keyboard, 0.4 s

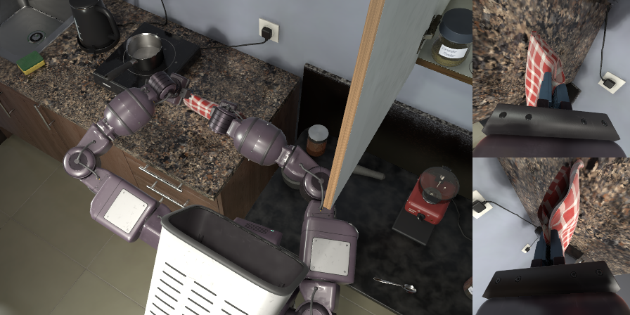R -92 1318 1010, 4 70 71, -37 67 -64, 4. L -237 1321 1107, 31 81 50, 42 -59 69, 5. Camera 2383, -4 85 53, 100 5 0

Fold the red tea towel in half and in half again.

R> a22 f17 s35 k2 j1 x1 L> a22 f16 s35 k2 j1 z2
